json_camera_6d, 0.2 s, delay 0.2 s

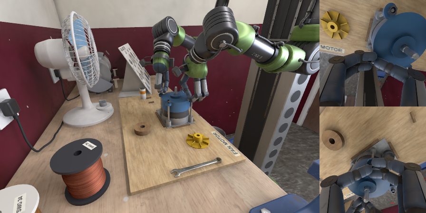R 8 -52 587, 2 91 41, 24 -40 88, 0, tips 0 -10 126, 12 7 130, -12 -1 127. L 109 -25 529, -1 85 52, -47 -46 75, 0, tips 0 11 128, 12 -1 129, -12 -9 130. Base. Camera 322, -3 -90 -44
{"right": {"position": [0.008, -0.052, 0.587], "rotation": [-0.970, -0.076, 0.230, 0.241, -0.399, 0.885], "gripper": 0.000, "thumb": [0.000, -0.010, 0.126], "index": [0.012, 0.007, 0.130], "middle": [-0.012, -0.001, 0.127]}, "left": {"position": [0.109, -0.025, 0.529], "rotation": [-0.885, 0.237, -0.401, -0.466, -0.462, 0.755], "gripper": 0.000, "thumb": [0.000, 0.011, 0.128], "index": [0.012, -0.001, 0.129], "middle": [-0.012, -0.009, 0.130]}, "base": [0.000, 0.000, 0.000]}

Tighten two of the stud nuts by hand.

{"right": {"position": [0.008, -0.054, 0.591], "rotation": [-0.750, 0.319, -0.580, -0.658, -0.267, 0.704], "gripper": 0.002, "thumb": [0.000, -0.013, 0.129], "index": [0.012, 0.008, 0.131], "middle": [-0.012, 0.004, 0.131]}, "left": {"position": [0.115, -0.025, 0.526], "rotation": [-0.127, 0.441, -0.889, -0.990, -0.112, 0.086], "gripper": 0.003, "thumb": [0.000, 0.014, 0.130], "index": [0.012, -0.004, 0.131], "middle": [-0.012, -0.007, 0.131]}, "base": [0.000, 0.000, 0.000]}
